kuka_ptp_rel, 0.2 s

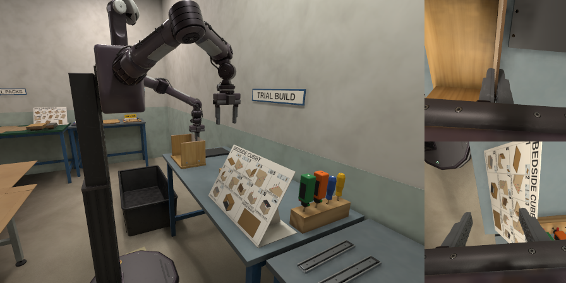R joints 131 56 -129 112 -79 19 50, 446 -290 412, 0 0 -100, 100 0 0, 70. L joints 77 41 -110 48 -62 11 12, 565 409 156, 0 0 -100, 100 0 0, 2. Torso joints 928. Base. Camera 1 -1123 556, 40 88 -24, 91 -41 0

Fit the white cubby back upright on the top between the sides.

R: PTP_REL {A1 0.05, A2 0.08, A3 -0.01, A4 0.04, A5 -0.03, A6 -0.01, A7 -0.04}
L: PTP_REL {A1 0.41, A2 0.35, A3 0.11, A4 0.66, A5 -0.40, A6 -0.24, A7 0.14}
L: GRIP(24.3)
